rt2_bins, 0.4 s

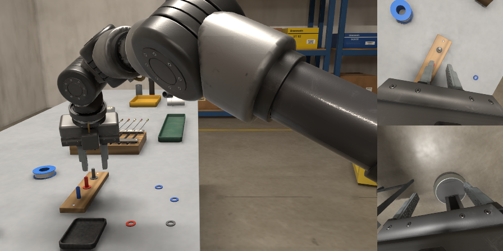R 452 68 984, 0 0 -100, 0 -100 0, 110. L 531 780 916, 36 10 -93, 26 -97 0, 30. Camera -123 555 1175, 97 3 -26, 3 -100 -1

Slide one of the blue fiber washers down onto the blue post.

0 128 128 128 128 128 128 0 139 58 128 128 128 128 185
